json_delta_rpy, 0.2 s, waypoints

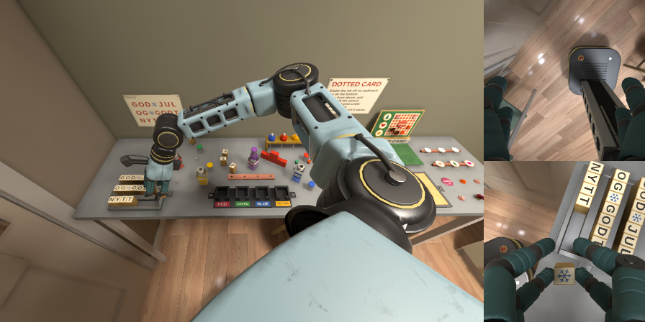R 508 -79 103, 19 43 -88, 91 -41 -1, 17, tips 19 -17 131, 19 17 131, -19 18 131, -19 -18 131. L 282 258 297, 0 0 -100, 0 -100 0, 112, tips 19 66 131, 19 -66 131, -19 -66 131, -19 66 131. Base. Head -46 50. Camera 107 -55 592, 45 -46 -77, -71 -70 0

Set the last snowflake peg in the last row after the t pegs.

{"right": {"position": {"x": 50.0, "y": 56.1, "z": -20.0}, "rotation": {"roll": 1.0, "pitch": -1.1, "yaw": -17.7}, "thumb": {"thumb_x": 0.0, "thumb_y": -0.1, "thumb_z": 0.0}, "index": {"index_x": 0.0, "index_y": -0.1, "index_z": 0.2}, "middle": {"middle_x": 0.0, "middle_y": -8.9, "middle_z": -2.9}, "ring": {"ring_x": 0.0, "ring_y": 7.4, "ring_z": -2.4}}, "left": {"position": {"x": -0.7, "y": -0.6, "z": 0.2}, "rotation": {"roll": -0.1, "pitch": 0.0, "yaw": 0.0}}, "base": {"forward": -0.2, "left": 0.2, "turn_left": 0.0}}
